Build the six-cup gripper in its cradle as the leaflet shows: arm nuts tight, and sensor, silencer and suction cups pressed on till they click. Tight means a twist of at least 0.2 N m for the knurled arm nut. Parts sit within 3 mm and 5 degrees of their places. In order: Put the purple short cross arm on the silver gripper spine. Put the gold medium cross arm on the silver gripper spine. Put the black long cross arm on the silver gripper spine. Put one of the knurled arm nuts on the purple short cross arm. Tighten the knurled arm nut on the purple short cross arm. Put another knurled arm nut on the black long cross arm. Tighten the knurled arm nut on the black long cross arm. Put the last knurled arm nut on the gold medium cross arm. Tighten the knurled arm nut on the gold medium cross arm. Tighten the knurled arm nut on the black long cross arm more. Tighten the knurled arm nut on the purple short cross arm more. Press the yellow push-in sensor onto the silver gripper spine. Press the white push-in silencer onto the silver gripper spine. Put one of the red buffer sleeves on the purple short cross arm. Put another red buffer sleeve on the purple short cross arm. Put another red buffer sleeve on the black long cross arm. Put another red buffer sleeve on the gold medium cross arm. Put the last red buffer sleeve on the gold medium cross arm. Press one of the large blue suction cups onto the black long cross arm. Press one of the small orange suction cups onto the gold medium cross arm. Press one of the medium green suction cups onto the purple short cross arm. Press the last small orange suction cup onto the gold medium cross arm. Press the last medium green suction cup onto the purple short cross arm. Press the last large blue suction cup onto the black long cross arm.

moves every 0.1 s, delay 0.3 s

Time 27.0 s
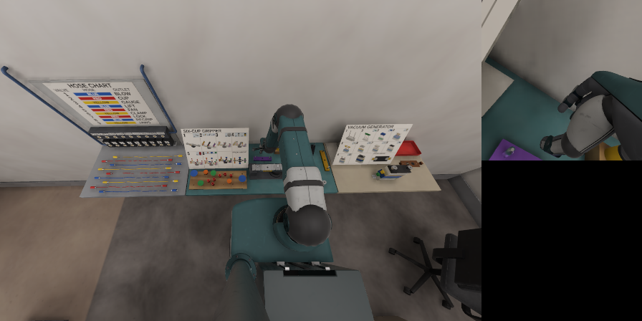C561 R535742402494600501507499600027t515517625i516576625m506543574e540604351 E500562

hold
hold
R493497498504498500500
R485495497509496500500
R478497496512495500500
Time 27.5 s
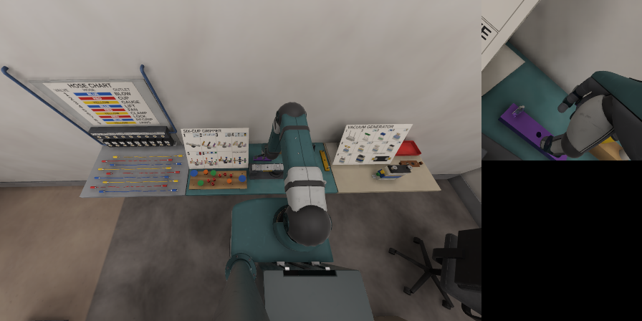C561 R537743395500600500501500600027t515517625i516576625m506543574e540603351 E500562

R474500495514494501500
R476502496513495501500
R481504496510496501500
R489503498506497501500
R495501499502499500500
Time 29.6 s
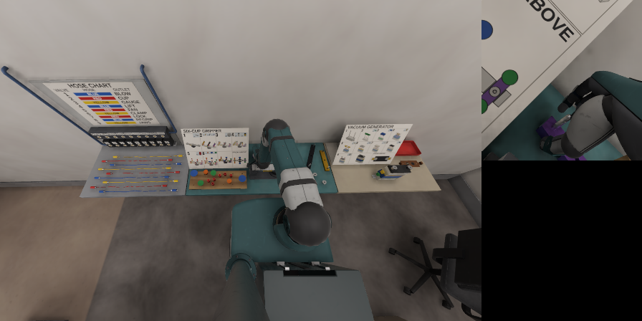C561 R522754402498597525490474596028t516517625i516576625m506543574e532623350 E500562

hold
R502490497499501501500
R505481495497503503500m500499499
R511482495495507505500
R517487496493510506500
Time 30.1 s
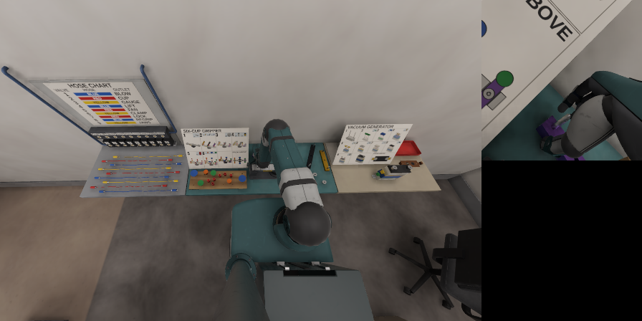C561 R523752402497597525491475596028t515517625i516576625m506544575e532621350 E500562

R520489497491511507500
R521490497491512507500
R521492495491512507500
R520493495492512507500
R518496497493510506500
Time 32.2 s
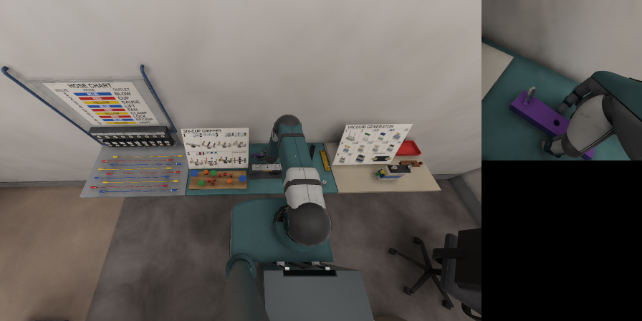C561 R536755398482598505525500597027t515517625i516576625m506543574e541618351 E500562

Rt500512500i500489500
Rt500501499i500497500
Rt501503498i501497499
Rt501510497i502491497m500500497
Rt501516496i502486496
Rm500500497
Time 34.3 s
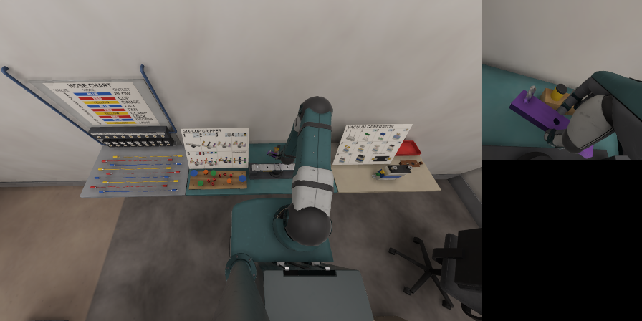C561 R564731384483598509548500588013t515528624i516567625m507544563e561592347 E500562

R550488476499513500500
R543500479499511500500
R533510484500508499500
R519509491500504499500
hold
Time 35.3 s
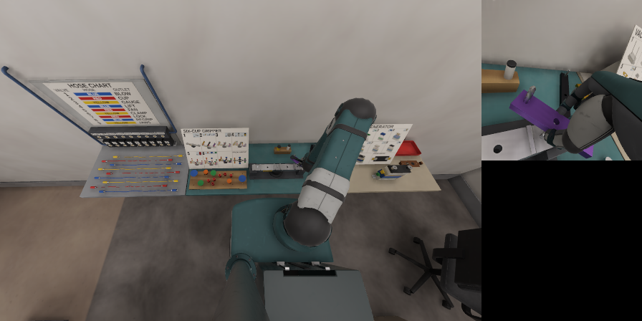C561 R593726370487598513569500572013t515528624i516567625m507544563e581587337 E500562

R499511498
R499513498
R500513499
R500515500
R500516500
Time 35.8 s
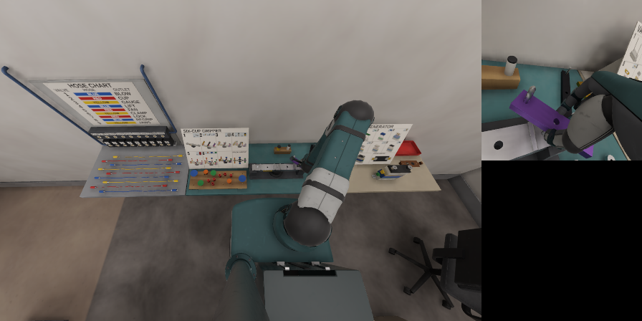C561 R593730369487598513569500572013t515528624i516567625m507544563e582591338 E500562

R500510500
hold
hold
hold
R500500500t501508498i500492498
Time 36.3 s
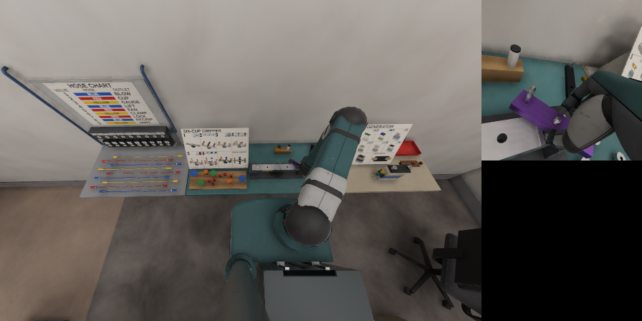C561 R593736369487598513569500572013t515528624i516567625m507544563e582597339 E500562

Rt500499500i500499500
Rt500498500i500502500
Rt500496500i501504500
Rt500492500i500508500m500499503
Rt500492500m500499506
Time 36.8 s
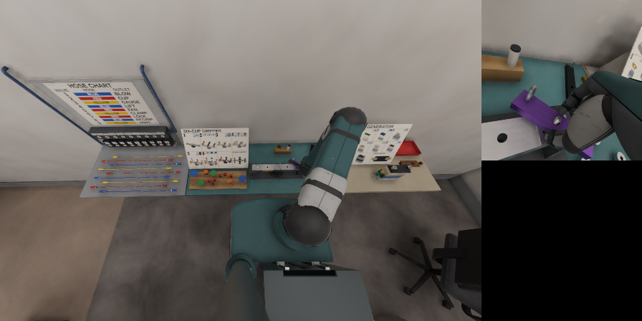C561 R593736369487598513569500572015t515526624i515569625m507544563e582597339 E500562

Ri500504500m500499507
Ri500501500m500500506
R501494500499500500500m500501505
R502484499497499501500m500501504
R504481498493498501500
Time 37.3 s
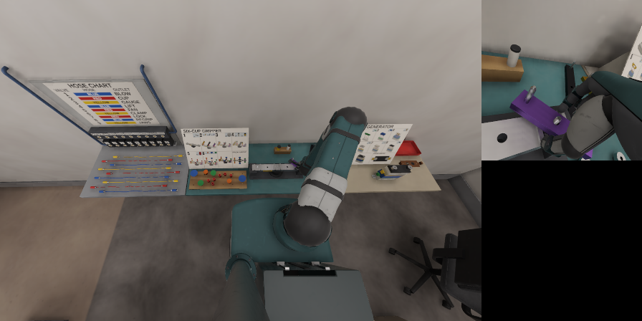C561 R593736369487598513569500572027t515518624i515576625m507543570e582597339 E500562

R509486496488496502500
R513491495485495503500
R514493494484494504500
R515494493483494505500
R515494492484494506500
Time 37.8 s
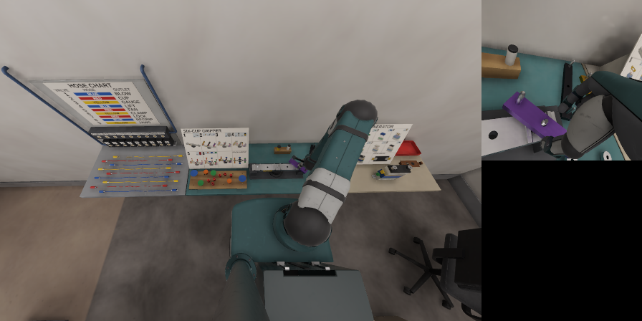C561 R596729367484599497565513575028t515517624i515576625m507544574e583586336 E500562

R513500493486494506500
R511511494489495505500
R505517492493496503500
R497516488497498501500
R490511484
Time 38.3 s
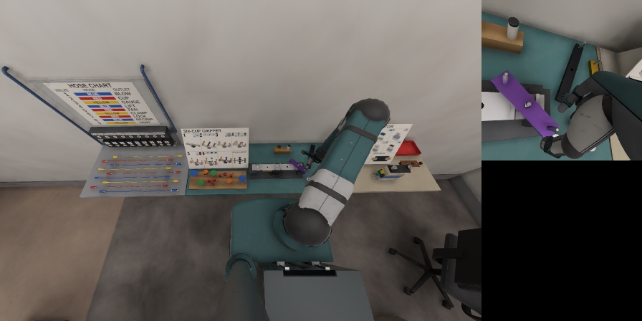C561 R603729362476592469555540574028t515517624i515576625m507544574e587586333 E500562

R485506481500500500500
R483503483
R485502488500499500500
R490501493
R496500497500499500500
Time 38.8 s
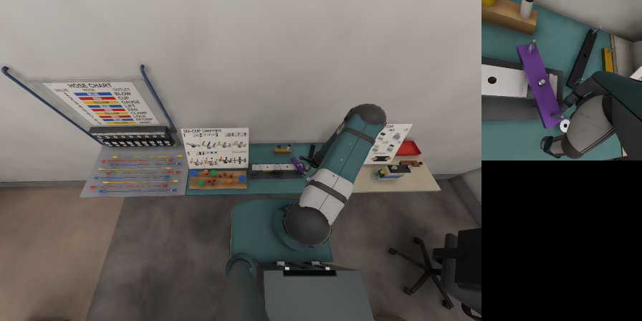C561 R598734354476591466553542574028t515517624i515576625m507544574e588588333 E500562

hold
hold
R509488504501501499500t500494500i500506500
R520479508503503498500t500482500i500518500
R532486515506505496500t500475500i500525500
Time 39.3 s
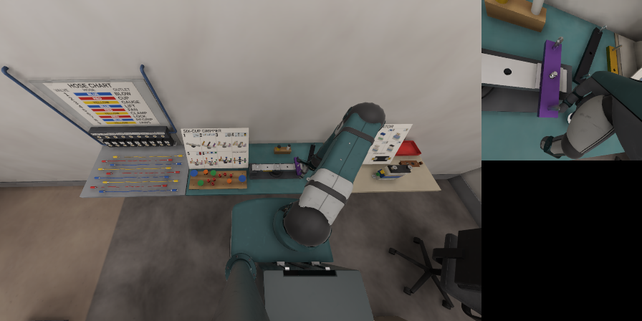C561 R595735352476591465552542575028t515517624i515576625m507544574e587588334 E500562

R542500521508506494500t500479499i500520499
R546510524509505493500t500487498i500512498
R547513525509504493500
R546515524508504493500
R546516523509504492500
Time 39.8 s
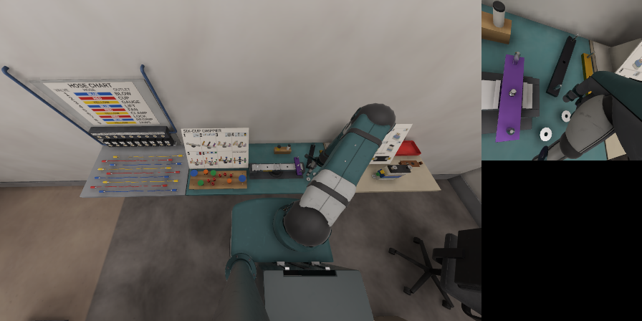C561 R613731362481596478561529574068t515491624i515603625m507544574e592588330 E500562

R546517523509504492500
R544517523508503492500
R538516520507502493500
R530514515506502494500
R517508508
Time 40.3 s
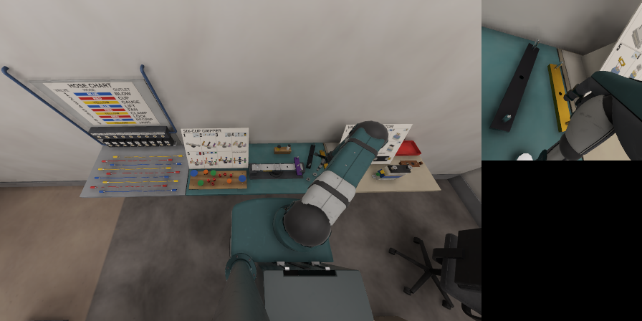C561 R638740375493599493568510572070t515488623i515604624m507544574e598605328 E500562

hold
hold
hold
hold
hold
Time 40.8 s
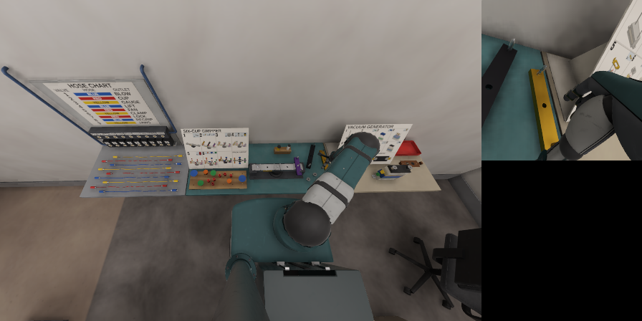C561 R646744380498600498570503571070t515488623i515604624m507544574e600613327 E500562

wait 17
R502494512502504503500t500513501i500491501
R504489525504508506500t500517501i500487501
R505490537506510507500t500515501i500489500
R505494544506511508500t500513500i500495499
R505498541505510508500t500514500i500493499
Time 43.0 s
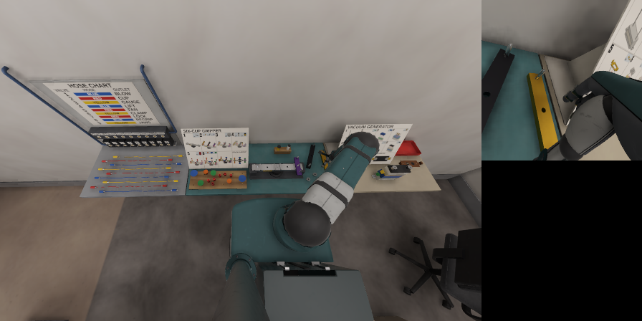C561 R647741385494600501574504567055t515499624i515595627m507544574e599614328 E500562

R504501532504508506500t500506500i500489500
R502501518503505503500t500504500i500489500
Rt500502500i500495500
Ri500496500
Rt500503500
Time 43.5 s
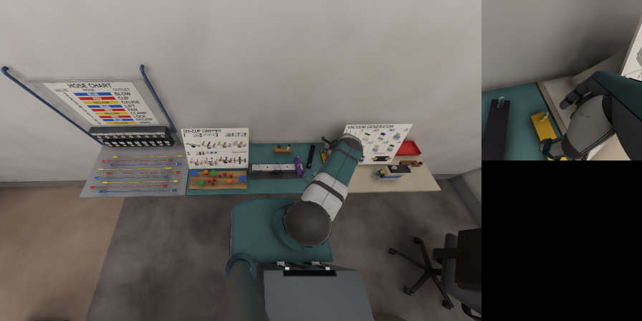C561 R649740403483598511583509555033t515514624i515580626m507544574e594626329 E500562

R500501500t500501500i500496500
R500503500t500502500i500499500
R500513500t500501500
R500523500
R500526500
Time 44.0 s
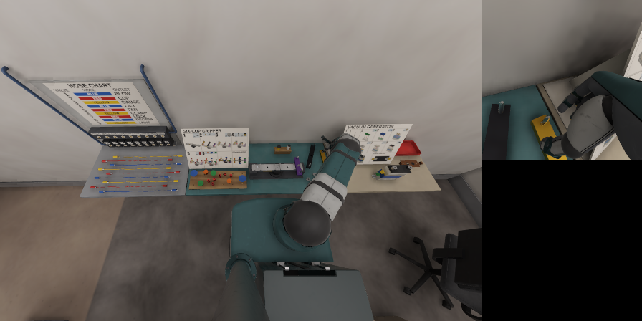C561 R649741403483598511583508555028t515517624i515576626m507544574e594627330 E500562

R499522500
R490513500501499500500
R481504500501498500500
R477500499500497500500
R477500497500497500500
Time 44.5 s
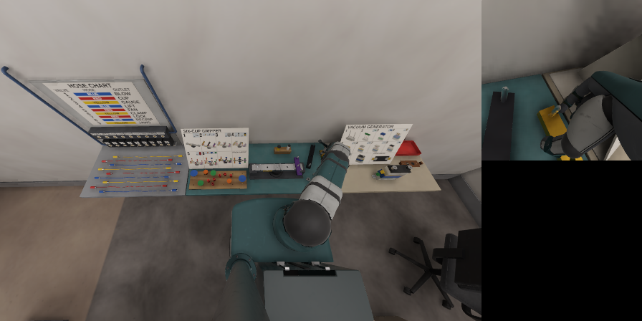C561 R647752403483598511583508556028t515517624i515576626m507544574e591641327 E500562

R486499498
R495499499
R499500500
hold
hold
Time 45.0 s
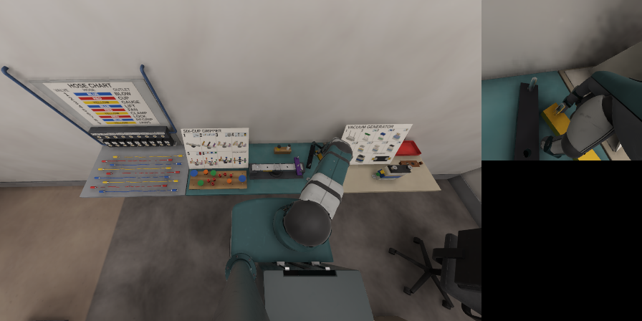C561 R639751402483598511581508558028t515517624i515577626m507544574e591632331 E500562

hold
R499500501
hold
hold
Ri500499499
hold
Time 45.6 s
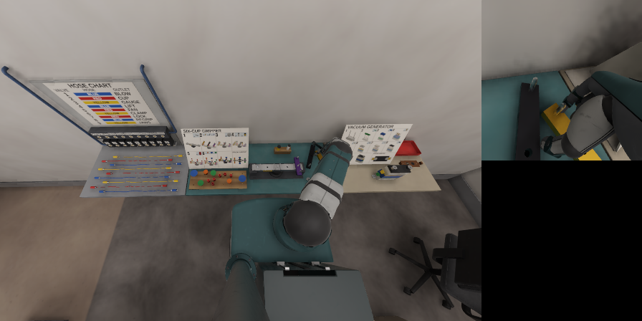C561 R639752403482598511581508559028t515517624i515576625m507544574e591633331 E500562

Ri500499500
R502494499500501500500
R504484497502503500500
R508481490504506500500i500501500
R510486481507510501500i500501500
R511490476509513501500
R511492474510514501500
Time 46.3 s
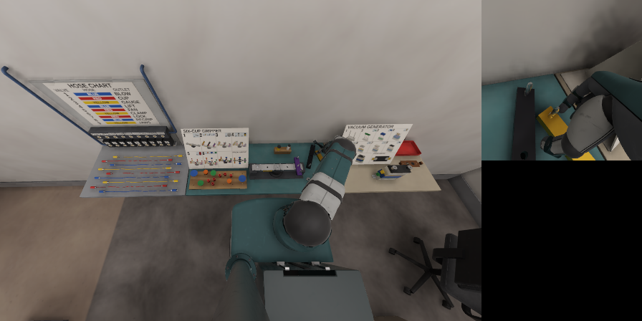C561 R641746401483597515583506555027t515517624i515576625m507544574e593625331 E500562

R510495476509513501500
R509499480507510501500
R506501486505507501500
R503501494
hold
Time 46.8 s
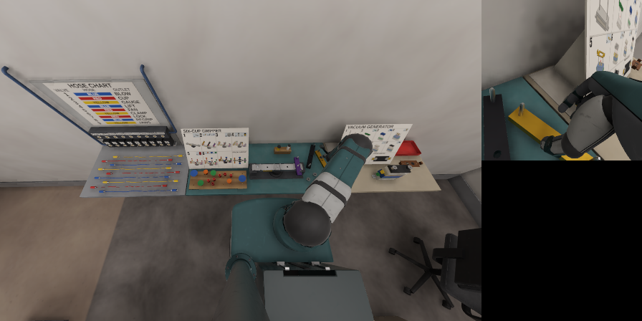C561 R646743389487593534594500535028t515517624i515576625m507544574e598617328 E500562

hold
hold
R499513502
R499526504501500500500
R498530504
R499525503
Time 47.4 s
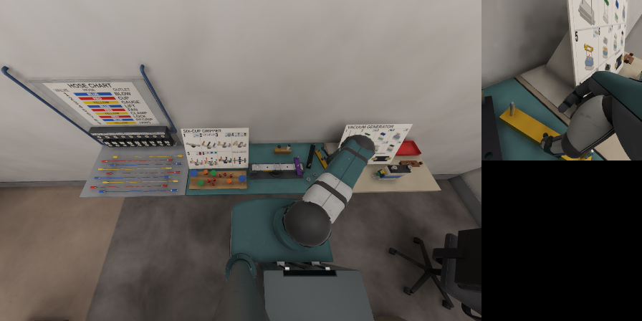C561 R647743388488592537595500532028t515517624i515576625m507544574e599620327 E500562

R499515500
hold
hold
hold
Rt500506500i500494500
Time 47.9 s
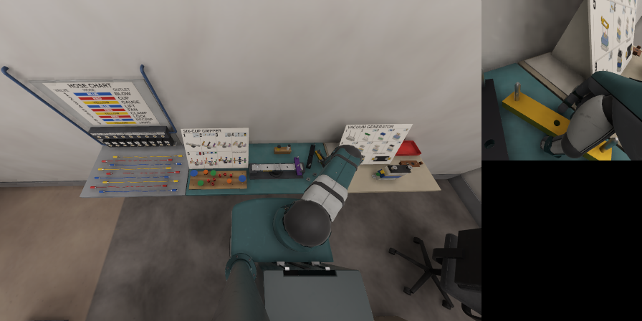C561 R646755389487592537595500532028t515517624i515576625m507544574e597632326 E500562

Rt500512500i500488500
Rt500512500i500488500
Rt500502500i500497500
Rt501504499i501495499m500500499
Rt501510497i502489497m500500497
Rt501516495i502484495
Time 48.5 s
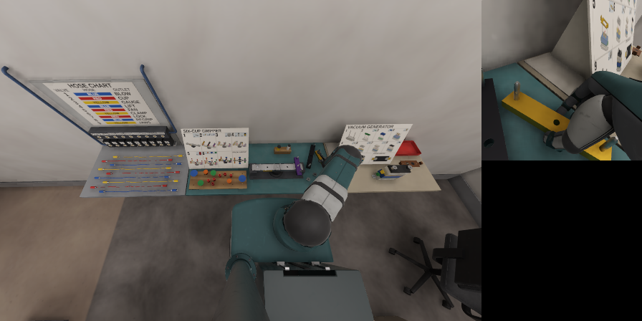C561 R646755389487592538595500532014t515526624i515567626m507544573e597632326 E500562

Rm500500497
Rt501517496i502483495m500500497
Rm500500497
Rm500500497
R500497501m500500497
R499486500
R496471500m500500497
R492458499500499500500
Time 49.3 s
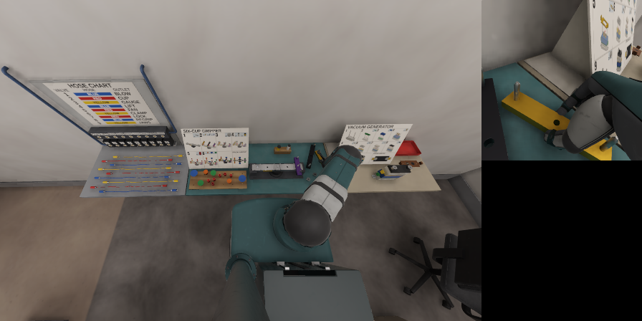C561 R646755389487592537595500532013t515527624i515566625m507544568e597631326 E500562

R486452498
R475454496500497501500m500501498
R465461494499496501500
R457471494500495500500
R451479493500494500500
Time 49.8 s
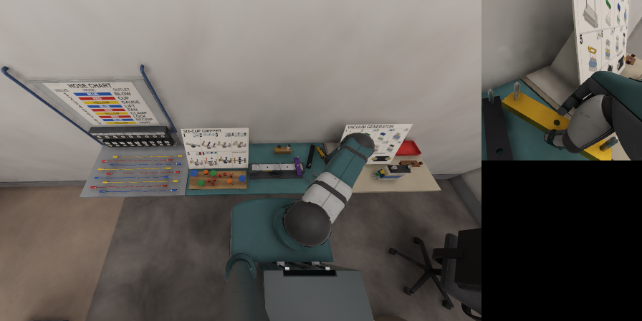C561 R641737388487592538594499534013t515527624i515567625m507544564e597607329 E500562

R447486492499493501500
R447489493499492501500
R446492493500492500500
R445494493500491500500
R445496493500491501500
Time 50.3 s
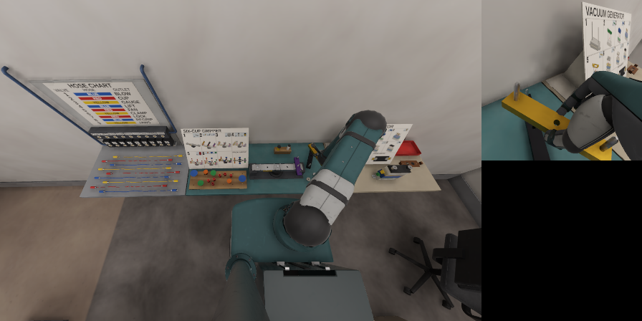C561 R617724384483592536590500544014t515527624i515567625m507545563e588591333 E500562

R445496492500491501500
R446496492500490500500
R446496492500489500500
R445497493500489501500
R445497493500489501500
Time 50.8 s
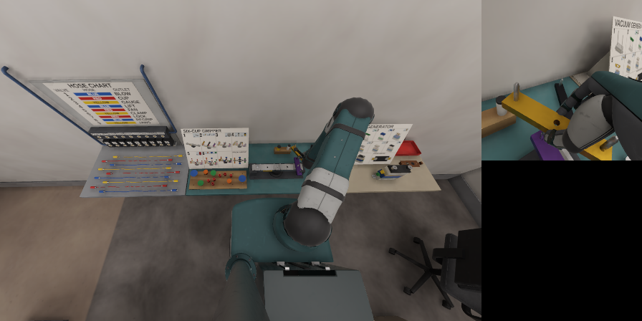C561 R589721379477592532582500558014t515527624i515567625m507545563e576586339 E500562

R445497493500488500500
R446498492500487500500
R446501492500487500500
R445503492500487501500
R445506492500486501500
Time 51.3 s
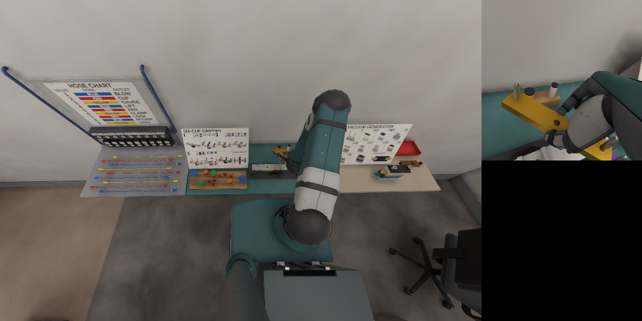C561 R560720374471592527567500574014t515527624i515567625m507545563e559585345 E500562

R447509492500486500500
R456511493500488500500
R466512495500491501500
R480508497500495501500
hold
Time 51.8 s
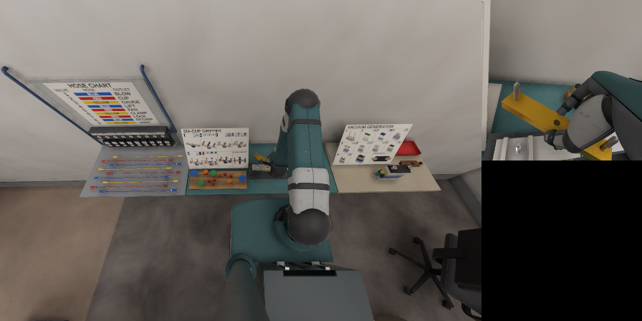C561 R533723370465592519547500588014t515527624i515567625m507545563e539590349 E500562

hold
hold
hold
R499506500
R498512500
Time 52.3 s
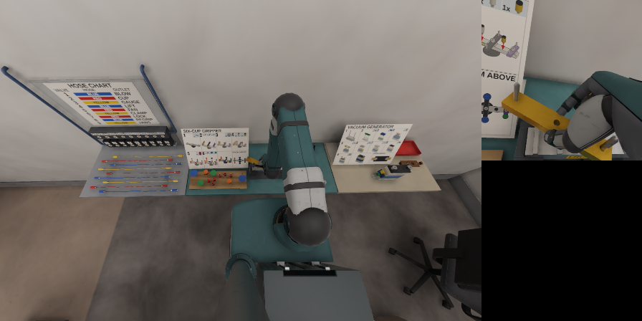C561 R526726369464592516541500591014t515527624i515567625m507545563e535593349 E500562

R499514500
R500513500
R501514500
R501518499
R501513499
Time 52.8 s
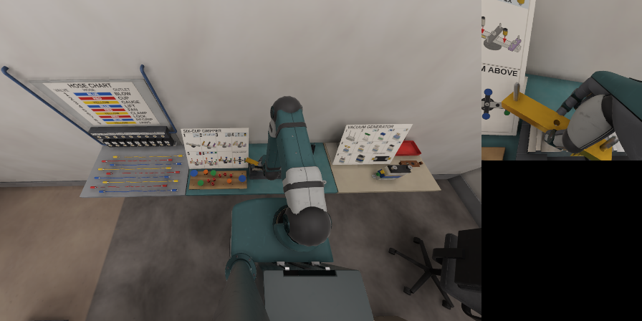C561 R525731369463592516541500591014t515527624i515566625m507545563e534598350 E500562

R500508500
hold
R500499500
R500500500t501513497i502487497
Rt501504499i501496499
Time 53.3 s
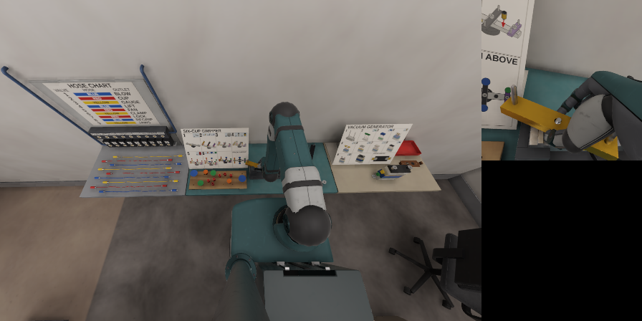C561 R525736369464592516541500591014t514527624i515566625m507545563e535603351 E500562

Rt500499500i500501500
Rt500497500i500503500
Rt500495500i500504500
Rt501490500i500509500m500499505
Rt501493500i500507500m500499506
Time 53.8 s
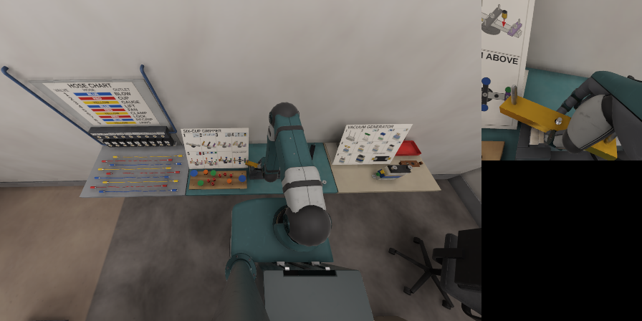C561 R525737369464592516541500591016t514525625i515568625m507545563e534603351 E500562

Ri500504500m500500506
Rm499500506
Rm499499505
R500498500m500499504
R501489500499499499500t500501500m500500502
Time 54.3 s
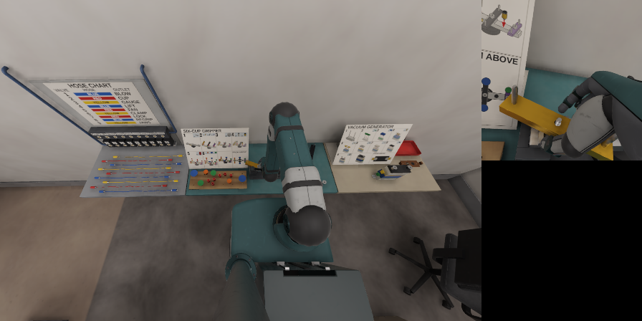C561 R525736369464592516541500591028t515517625i515576625m507544569e535603351 E500562

R503480500497497497500
R507482499493495494500
R511489498489493491500
R513493498487491491500
R515494497486490491500
